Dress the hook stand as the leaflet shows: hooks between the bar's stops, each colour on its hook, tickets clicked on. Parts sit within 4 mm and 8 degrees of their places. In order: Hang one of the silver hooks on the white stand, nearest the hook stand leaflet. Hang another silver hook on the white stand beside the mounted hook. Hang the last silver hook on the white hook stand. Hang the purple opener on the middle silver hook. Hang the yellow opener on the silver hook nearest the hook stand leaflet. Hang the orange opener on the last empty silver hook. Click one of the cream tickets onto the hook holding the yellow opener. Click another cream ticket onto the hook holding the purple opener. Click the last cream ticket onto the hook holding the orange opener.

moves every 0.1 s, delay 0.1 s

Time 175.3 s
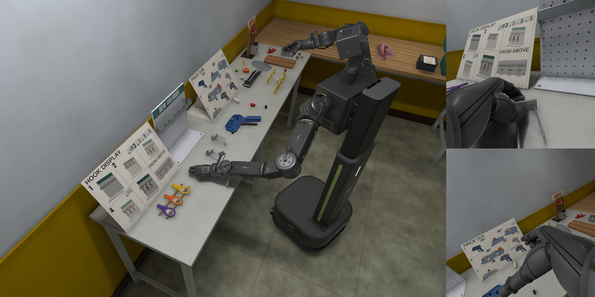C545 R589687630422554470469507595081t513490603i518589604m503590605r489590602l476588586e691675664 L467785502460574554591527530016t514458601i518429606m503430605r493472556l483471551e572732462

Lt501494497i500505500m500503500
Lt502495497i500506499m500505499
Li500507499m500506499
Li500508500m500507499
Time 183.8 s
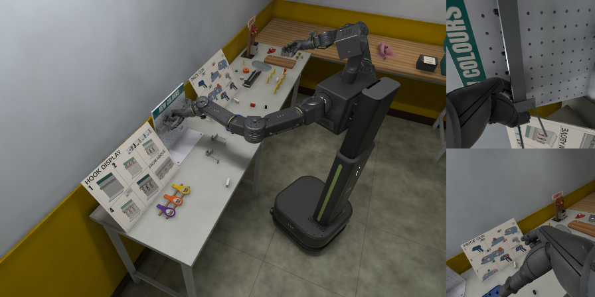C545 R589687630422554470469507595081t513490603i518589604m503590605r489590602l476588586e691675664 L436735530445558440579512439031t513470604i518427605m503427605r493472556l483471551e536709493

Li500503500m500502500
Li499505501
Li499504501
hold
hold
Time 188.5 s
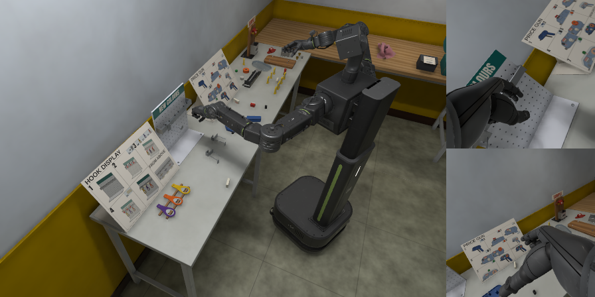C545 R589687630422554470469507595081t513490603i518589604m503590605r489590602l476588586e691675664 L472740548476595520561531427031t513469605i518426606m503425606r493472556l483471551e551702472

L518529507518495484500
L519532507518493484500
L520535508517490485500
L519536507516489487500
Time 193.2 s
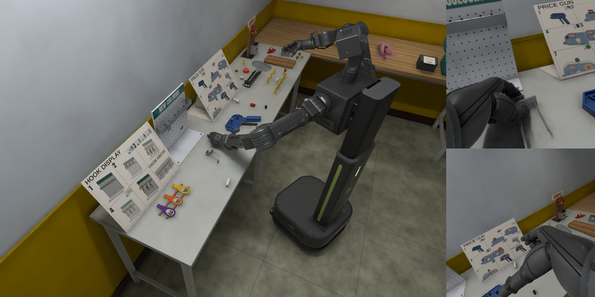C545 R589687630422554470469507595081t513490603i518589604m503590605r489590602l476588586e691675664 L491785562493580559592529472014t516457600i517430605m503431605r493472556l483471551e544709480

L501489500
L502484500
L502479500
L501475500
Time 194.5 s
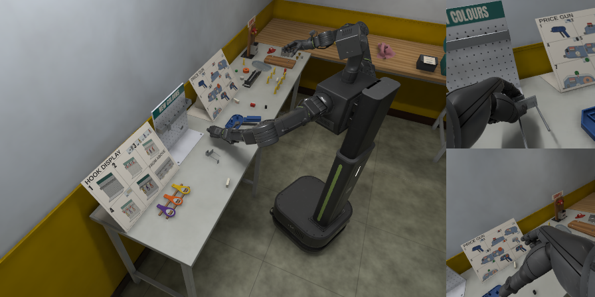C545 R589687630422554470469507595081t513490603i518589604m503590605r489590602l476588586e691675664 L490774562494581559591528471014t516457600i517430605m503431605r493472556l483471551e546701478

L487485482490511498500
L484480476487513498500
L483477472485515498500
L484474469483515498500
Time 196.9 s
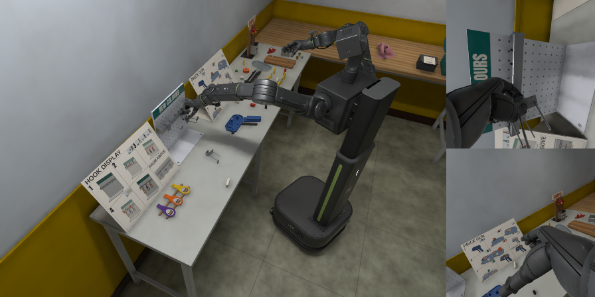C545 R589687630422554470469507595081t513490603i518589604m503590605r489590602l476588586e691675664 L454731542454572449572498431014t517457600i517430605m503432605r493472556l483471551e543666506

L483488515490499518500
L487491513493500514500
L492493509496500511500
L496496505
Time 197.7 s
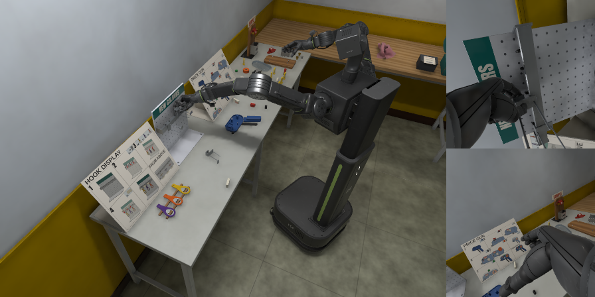C545 R589687630422554470469507595081t513490603i518589604m503590605r489590602l476588586e691675664 L446726548440553440573505431014t517457600i517430605m503432605r493472556l483471551e540668514

L501499500498500501500
L500500500497500501500
L499502501496500501500
L499504501496500501500
L499506501496500500500
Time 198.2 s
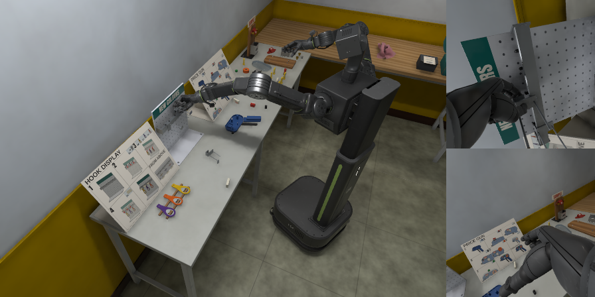C545 R589687630422554470469507595081t513490603i518589604m503590605r489590602l476588586e691675664 L446727548439551439573504431014t517457600i517430605m503432605r493472556l483471551e539668516

L500508500
L501510500
L501511500
L502511499
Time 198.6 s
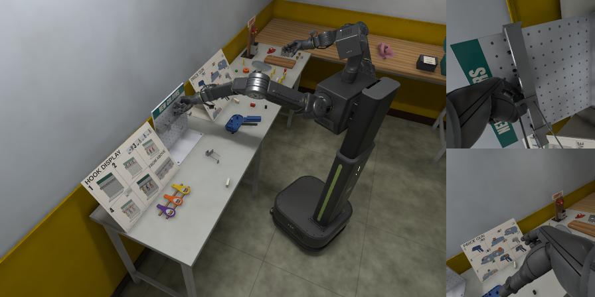C545 R589687630422554470469507595081t513490603i518589604m503590605r489590602l476588586e691675664 L445730549440549437573501431014t517457600i517430605m503432605r493472556l483471551e538670518

L502510499
L502508499
L502506500
Lm501499500
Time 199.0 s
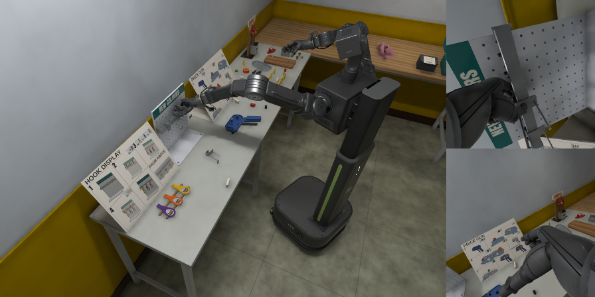C545 R589687630422554470469507595081t513490603i518589604m503590605r489590602l476588586e691675664 L445733549440549437573502431014t517457600i516430605m503432605r493472556l483471551e537672518

Lt500491495i501505500m501499501
Lt499491495
Lt498492496m501501501
L501502500499501500500m500503500
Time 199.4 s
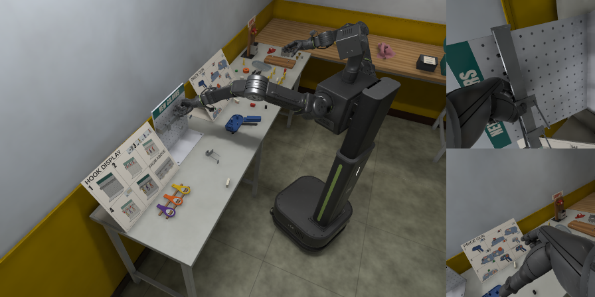C545 R590687630422554470469507595081t513490603i518589604m503590605r489590602l476588586e691675664 L445734549440549438573502432014t516456600i516429605m504429606r493472556l483471551e537672518

Lm500505499
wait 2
L501501499t501492496m499501499
L502500499500500500500
hold
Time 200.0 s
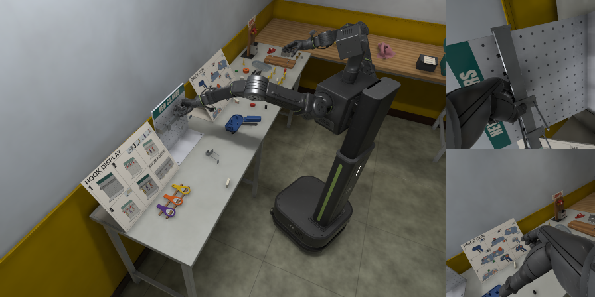C545 R589687630422554470469507595081t513490603i518589604m503590605r489590602l476588586e691675664 L445734549439550438573503431014t515456600i516429605m503430605r493472556l483471551e537672517

L502501499t501493496i501504500m499503499
L502502499500501500500m500504499
L501503499m501506499
hold
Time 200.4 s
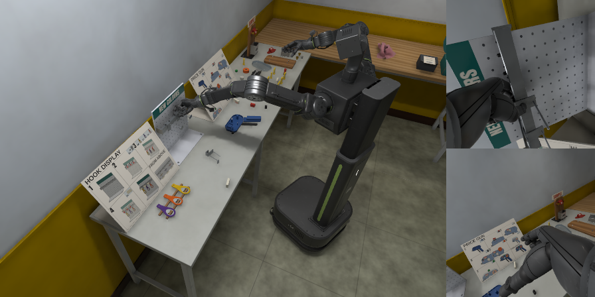C545 R589687630422554470469507595081t513490603i518589604m503590605r489590602l476588586e691675664 L445734548439550438573504431014t516456600i515428605m503430605r493472556l483471551e537672517

hold
hold
Lt497516505i503501500m500496500
Lt496518506m500494500
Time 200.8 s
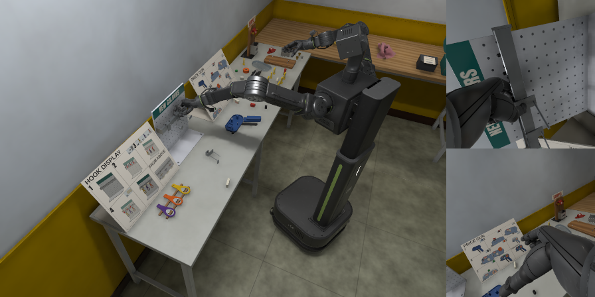C545 R590687630422554470469507595081t513490603i518589604m503590605r489590602l476588586e691675664 L445734549439551439572504431014t516456600i515428605m503431605r493472556l483471551e537672517

Lt496518506m500494500
L502502499t496518503m500498500
Lt496513501m500502500
Lt497505499m500503500
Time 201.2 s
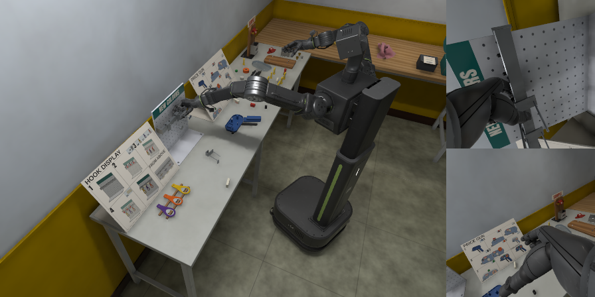C545 R589687630422554470469507595081t513490603i518589604m503590605r489590602l476588586e691675664 L445734549439551439572504431038t512478606i516428605m503425605r493472556l483471551e537672517

Lt497499499
Lt498493499
Lt499487498
Lt498488498
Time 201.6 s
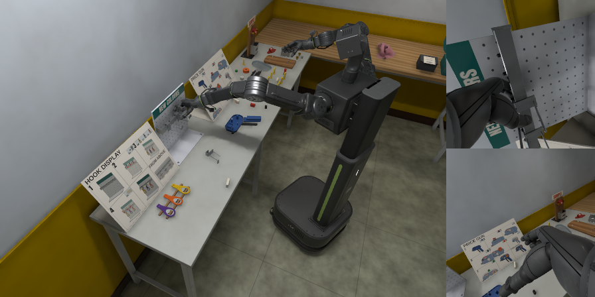C545 R589687630422554470469507595081t513490603i518589604m503590605r489590602l476588586e691675664 L445734549439551439573504431034t512474605i516428605m503428605r493472556l483471551e537672517

Lt498494499
Lt498502500i502501501
Lt499506501i502500501
Lt500506501i502499501
L502501500
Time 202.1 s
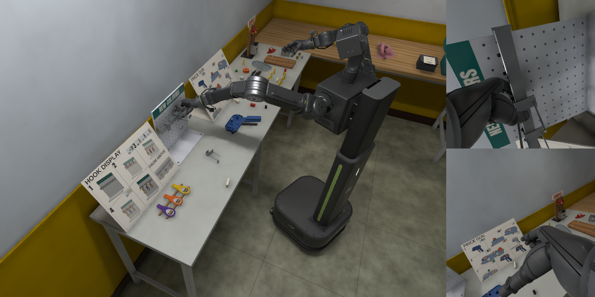C545 R589687630422554470469507595081t513490603i518589604m503590605r489590602l476588586e691675664 L445734549439551439573504431031t512471605i516426605m503428605r493472556l483471551e537672517

L504499503t500503501i503500500
L508495508t500501500
L514491513t500499500i503500500
L522486516t500488497i502503500
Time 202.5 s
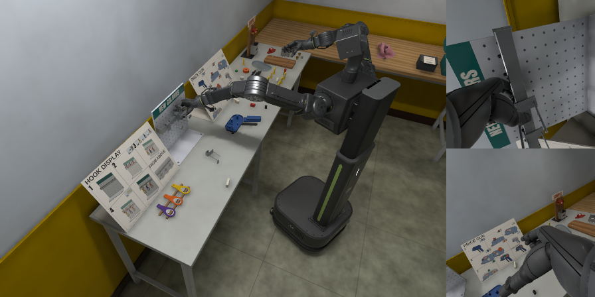C545 R589687630422554470469507595081t513490603i518589604m503590605r489590602l476588586e691675664 L446734550439551439573504431035t513474606i517425605m503428605r493472556l483471551e537671517

L531483516t501488497e508486498
L533483512499500500500t502491498i501502501e507489492
L530486509i501505501
L523490505i501504501
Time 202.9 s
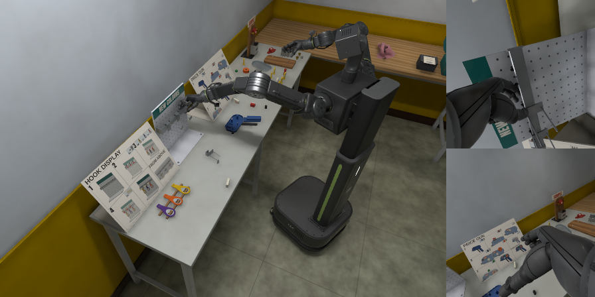C545 R589687630422554470469507595081t513490603i518589604m503590605r489590602l476588586e691675664 L454729555439550438572503431025t514463603i518422605m503428605r493472556l483471551e540667515

L512494502
hold
hold
hold
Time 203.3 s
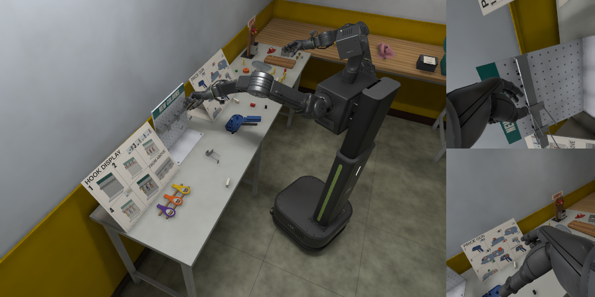C545 R589687630422554470469507595081t513490603i518589604m503590605r489590602l476588586e691675664 L458727556439550438572503431023t515462603i519425606m503428605r493472556l483471551e541666515

hold
Lt499500499i499501499m500497500
Lt498506501i499501500
Lm500497500
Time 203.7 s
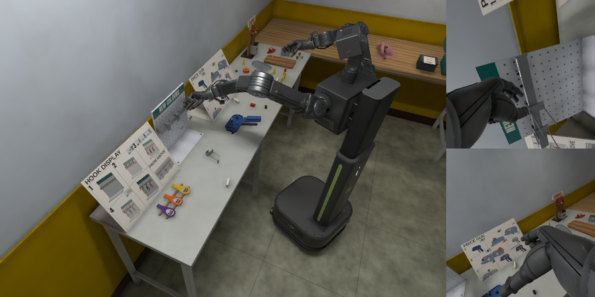C545 R589687630422554470469507595081t513490603i518589604m503590605r489590602l476588586e691675664 L459727556439550438572503431024t514462603i518426605m503427605r493472556l483471551e541666515

Lt499506501
hold
hold
hold
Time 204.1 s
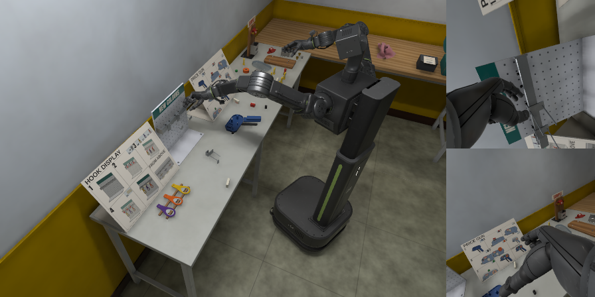C545 R589687630422554470469507595081t513490603i518589604m503590605r489590602l476588586e691675664 L458727556439550438572503431031t513469604i518426606m503425605r493472556l483471551e541666515

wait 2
L503499502502499498500
L506499505504498496500
L510499509507497493500
L514499512510496490500
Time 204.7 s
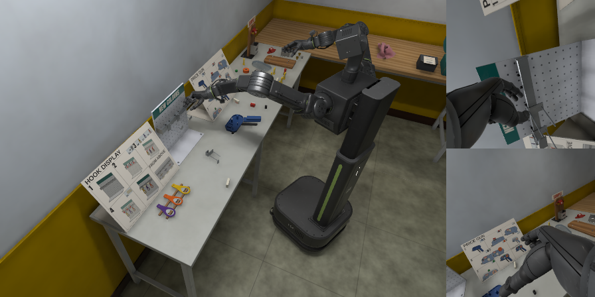C545 R589687630422554470469507595081t513490603i518589604m503590605r489590602l476588586e691675664 L460727558442555439574503432031t513469604i518426606m503425605r493472556l483471551e541666515

L517498515513496486500
L518497516514496484500
L518496515515496482500
L518496512516497482500
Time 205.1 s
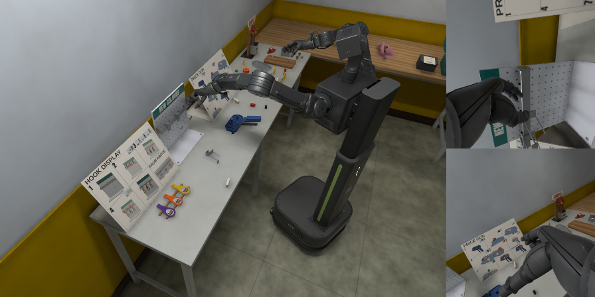C545 R589687630422554470469507595081t513490603i518589604m503590605r489590602l476588586e691675664 L465727563456572447577500436031t513469604i518426606m503425605r493472556l483471551e541665514

L516496509516499481500
L515496506516500481500
L512498501515502481500
L510501498516504482500
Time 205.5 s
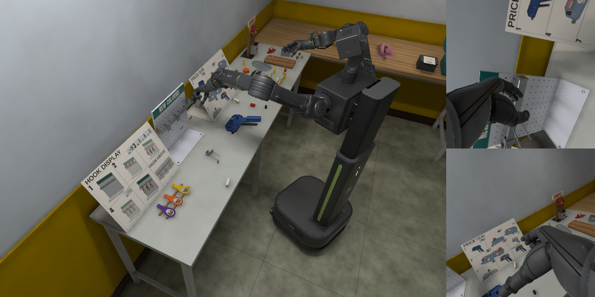C545 R589687630422554470469507595081t513490603i518589604m503590605r489590602l476588586e691675664 L471727566474588461577495436031t513469604i518426606m503425605r493472556l483471551e541667508

L508504494516506484500
L507508492517508485500
L507513489518509486500
L506518489519510488500
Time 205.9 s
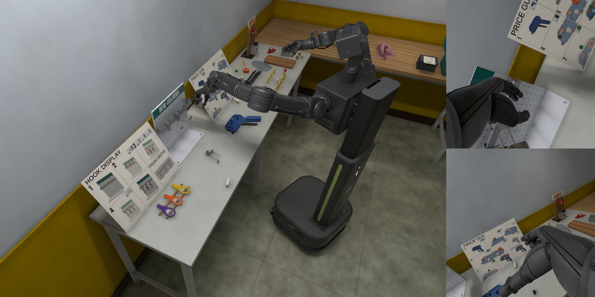C545 R589687630422554470469507595081t513490603i518589604m503590605r489590602l476588586e691675664 L474730565489598481570494429031t513469604i518426606m503425605r493472556l483471551e540677497

L507524489519510489500
L508529489520509491500
L510533488521508492500
L512537489522507493500
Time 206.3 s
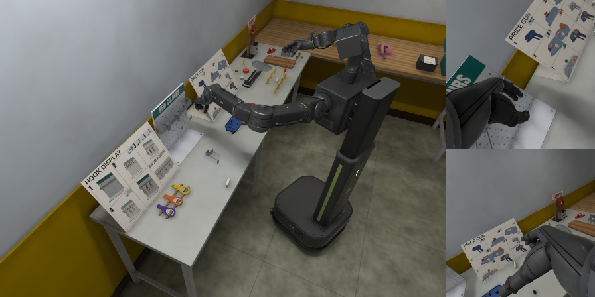C545 R589687630422554470469507595081t513490603i518589604m503590605r489590602l476588586e691675664 L476739562499600505562505422031t513469604i518426606m503425605r493472556l483471551e541695486

L514540488523504494500
L516542488523502495500
L515543483522498495500
L513543477521495494500
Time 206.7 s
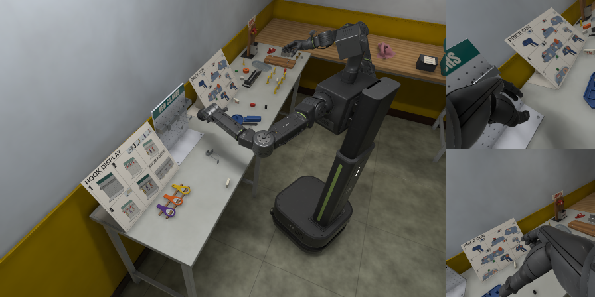C545 R589687630422554470469507595081t513490603i518589604m503590605r489590602l476588586e691675664 L480753558505595531560522423031t513469604i518426606m503425605r493472556l483471551e548725479

L509541468520491493500e537559490
L504539461518488491500
L499536452515486489500
L496533445513485488500
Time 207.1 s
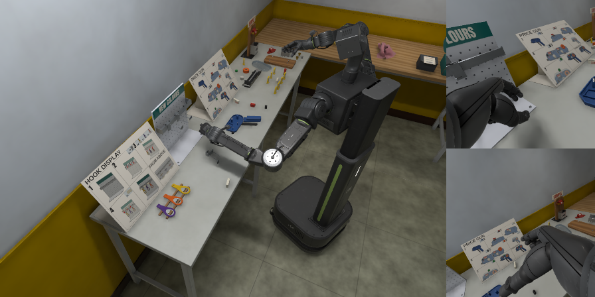C545 R589687630422554470469507595081t513490603i518589604m503590605r489590602l476588586e691675664 L482766547509585552571531437031t513469604i518426606m503425605r493472556l483471551e560743476

L495527444511485488500
L495523446509486489500
L496516457507490491500
L497511468505493493500
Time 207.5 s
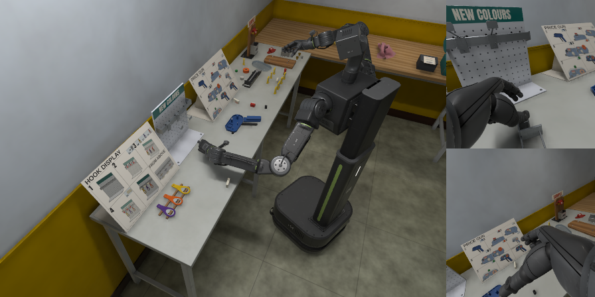C545 R589687630422554470469507595081t513490603i518589604m503590605r489590602l476588586e691675664 L481775529510576564584528453031t513469604i518426606m503425605r493472556l483471551e567749475

L499505482
hold
hold
hold
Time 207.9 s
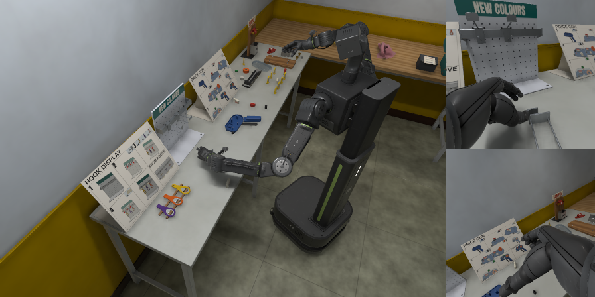C545 R589687630422554470469507595081t513490603i518589604m503590605r489590602l476588586e691675664 L480776525510574566586526457031t513469604i518426606m503425605r493472556l483471551e568750475

hold
hold
hold
L500498500
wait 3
L503503503
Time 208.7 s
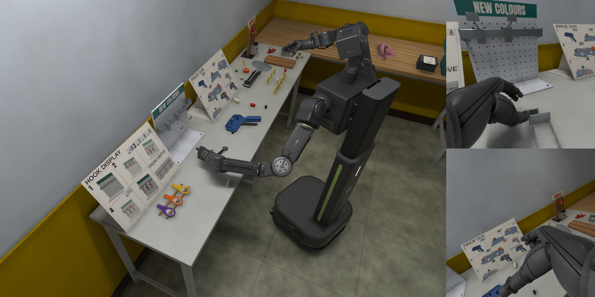C545 R589687630422554470469507595081t513490603i518589604m503590605r489590602l476588586e691675664 L480776525510575566586526457031t513469604i518426606m503425605r493472556l483471551e568749475

L505507505
L508513508501499500500
L510516510
L511517511
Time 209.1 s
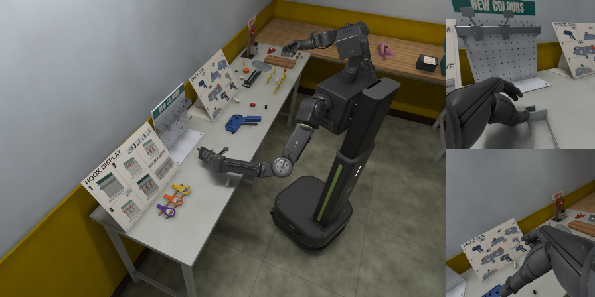C545 R589687630422554470469507595081t513490603i518589604m503590605r489590602l476588586e691675664 L482780527510574566586527457031t513469604i518426606m503425605r493472556l483471551e570752476

L509515510
L507511508
L505507505
hold
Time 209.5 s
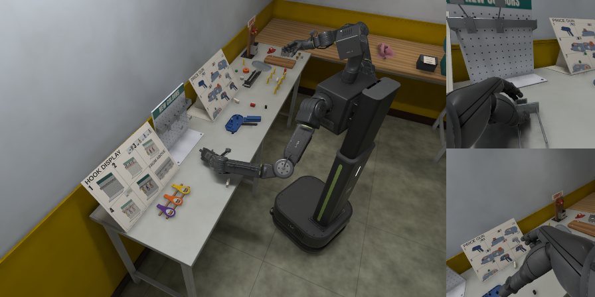C545 R589687630422554470469507595081t513490603i518589604m503590605r489590602l476588586e691675664 L484784530510574567587527458031t513469604i518426606m503425605r493472556l483471551e571754477

hold
Lt500499500
Lt500497499
Lt501496499
Lt500498500
Lt503485494i500505500m500506500
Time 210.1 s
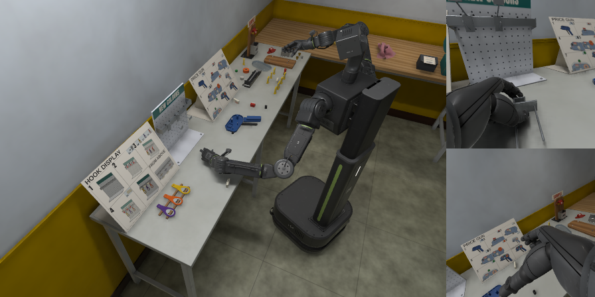C545 R589687630422554470469507595081t513490603i518589604m503590605r489590602l476588586e691675664 L484785531510574567587527458028t513466603i518426606m503425605r493472556l483471551e572755477

Lt503485494
Lt503486494i500505500m500505500
Lt503486493i500505500m500504500
Lt502486493i500506500m500506500
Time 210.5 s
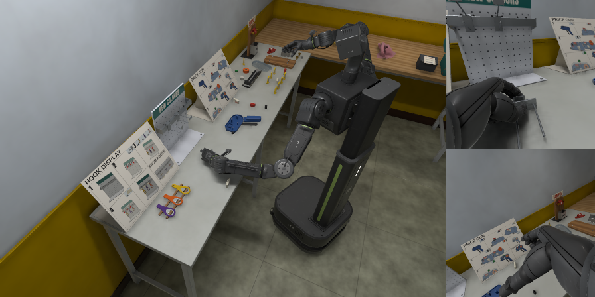C545 R589687630422554470469507595081t513490603i518589604m503590605r489590602l476588586e691675664 L484785530510574567587527458015t516456600i518428606m503428605r493472556l483471551e572755477

Lt501486492i500508500
Lt500486491m500507499
Lt500485491m500508499
Lt500485490
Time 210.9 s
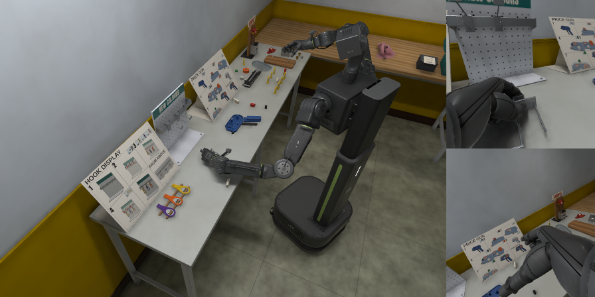C545 R589687630422554470469507595081t513490603i518589604m503590605r489590602l476588586e691675664 L484785530510574567587527458013t516454599i518427606m503428606r493472556l483471551e572755477

hold
hold
L501497500
L501495500
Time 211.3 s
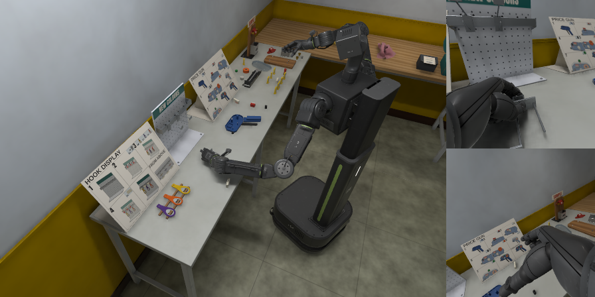C545 R589687630422554470469507595081t513490603i518589604m503590605r489590602l476588586e691675664 L484785530510574567587527458013t515453599i518427606m503428606r493472556l483471551e572755477

L501489500e499494495
L502484500e499492493
L502478500e499490491
L502474500e499490492
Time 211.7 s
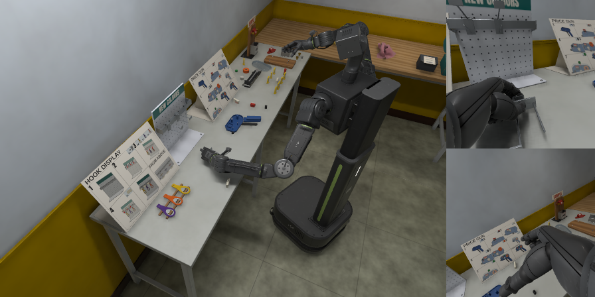C545 R589687630422554470469507595081t513490603i518589604m503590605r489590602l476588586e691675664 L484781531510574566587527458013t515453599i518427606m503428606r493472556l483471551e572752475

L501476500e498490493
L501481500
L501488500
hold
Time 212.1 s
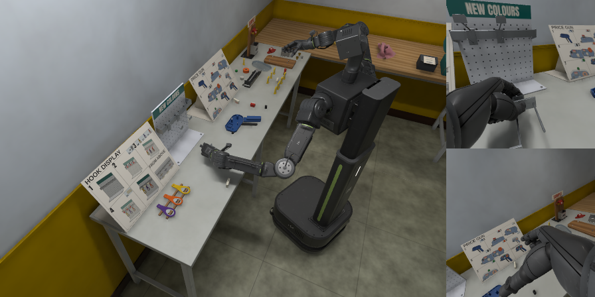C545 R589687630422554470469507595081t513490603i518589604m503590605r489590602l476588586e691675664 L484774531510574566587527458013t515453599i518427606m503428606r493472556l483471551e571750473

hold
hold
L502495501499501502500
L502490503496501504500
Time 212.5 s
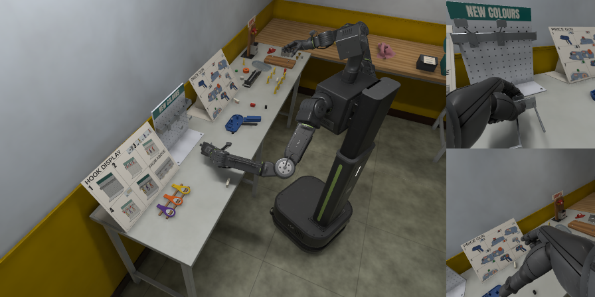C545 R589687630422554470469507595081t513490603i518589604m503590605r489590602l476588586e691675664 L484773531510574566586527457013t515453599i518427606m503428606r493472556l483471551e571749473

L503483506493502507500
L504477510490503510500
L505473514487504512500
L505471518485505514500
